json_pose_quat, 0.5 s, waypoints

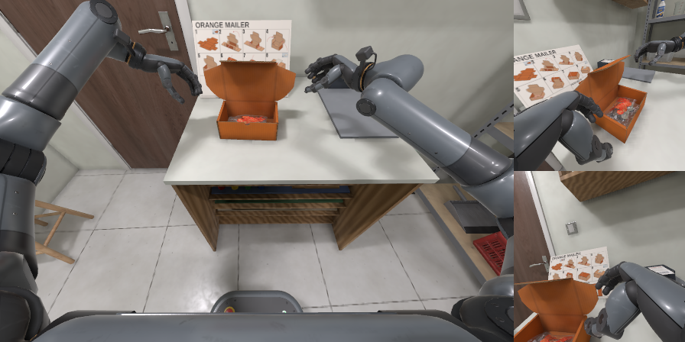R 681 -163 993, 32 76 -57, 94 -19 27, 53, tips 17 12 123, 27 82 124, 6 82 125, -16 81 121. L 665 215 956, -29 -43 -86, -81 59 -2, 50, tips 17 -18 124, 27 -85 125, 6 -85 125, -16 -84 121. Base. Head 0 50. Camera 127 0 1226, 64 0 -77, 0 -100 0
{"right": {"position": [0.681, -0.163, 0.993], "rotation": [0.187, -0.645, -0.609, -0.422], "gripper": 0.053, "thumb": [0.017, 0.012, 0.123], "index": [0.027, 0.082, 0.124], "middle": [0.006, 0.082, 0.125], "ring": [-0.016, 0.081, 0.121]}, "left": {"position": [0.665, 0.215, 0.956], "rotation": [0.233, 0.433, -0.861, 0.130], "gripper": 0.050, "thumb": [0.017, -0.018, 0.124], "index": [0.027, -0.085, 0.125], "middle": [0.006, -0.085, 0.125], "ring": [-0.016, -0.084, 0.121]}, "base": [0.000, 0.000, 0.000], "head": [-0.001, 0.872]}

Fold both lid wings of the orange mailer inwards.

{"right": {"position": [0.748, -0.210, 0.980], "rotation": [0.332, -0.656, -0.506, -0.452], "gripper": 0.052, "index": [0.027, 0.082, 0.125]}, "left": {"position": [0.707, 0.225, 0.966], "rotation": [0.289, 0.543, -0.741, 0.269], "gripper": 0.053, "thumb": [0.017, -0.012, 0.124], "index": [0.027, -0.082, 0.125], "middle": [0.006, -0.081, 0.125], "ring": [-0.016, -0.082, 0.121]}, "head": [-0.003, 0.873]}
